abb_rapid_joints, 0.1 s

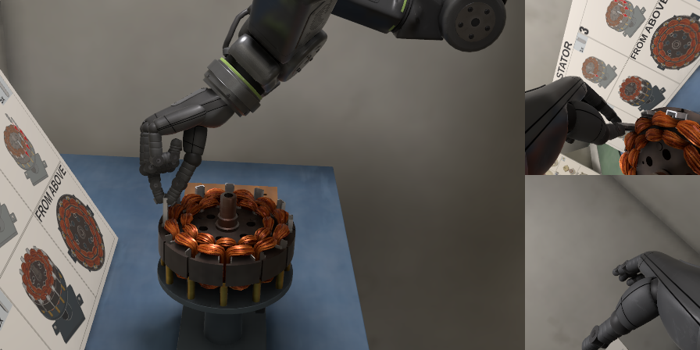R joints 4 0 -7 103 44 -14 50, 587 -84 390, 58 81 12, 81 -59 5, 81, tips 13 -10 103, 18 89 104, 3 90 105, -11 90 102, -24 88 86. L joints 79 37 -126 108 19 -79 96, 489 219 187, 6 40 -91, -100 -4 -8, 0, tips 13 -34 105, 14 -45 105, 6 -37 56, -9 -34 50, -18 -34 45. Torso joints 915. Base. Camera 363 899 572, 3 -89 -46, -100 -7 6
T_ROB_R: MoveAbsJ [4.3,-0.2,-7.3,103.5,44.2,-14.1,50.1], vmax, fine, tool0;
T_ROB_R: g_MoveTo 80.6;
T_ROB_R: Set_thumb [12.5,-10.4,103.3];
T_ROB_R: Set_index [17.8,89.0,104.3];
T_ROB_R: Set_middle [3.3,89.6,105.3];
T_ROB_R: Set_ring [-10.6,89.9,102.2];
T_ROB_R: Set_little [-23.6,87.9,85.8];
T_ROB_L: MoveAbsJ [78.8,37.3,-125.8,107.8,19.3,-78.5,96.3], vmax, fine, tool0;
T_ROB_L: g_MoveTo 0.0;
T_ROB_L: Set_thumb [12.6,-34.1,104.6];
T_ROB_L: Set_index [13.6,-45.5,105.4];
T_ROB_L: Set_middle [5.6,-37.1,55.8];
T_ROB_L: Set_ring [-8.7,-34.4,50.0];
T_ROB_L: Set_little [-18.2,-33.9,45.2];
Set_torso [915.4];
Set_base [0.0,0.0,0.0];

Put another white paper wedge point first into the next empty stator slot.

T_ROB_L: MoveAbsJ [77.8,37.0,-126.0,107.0,18.2,-78.6,97.0], vmax, fine, tool0;
T_ROB_L: Set_thumb [13.6,-40.4,102.7];
T_ROB_L: Set_index [14.6,-39.1,103.3];
T_ROB_L: Set_middle [5.6,-37.1,56.4];
T_ROB_L: Set_ring [-8.9,-34.5,49.9];
T_ROB_L: Set_little [-17.8,-33.8,45.5];
Set_base [-0.2,0.0,0.0];
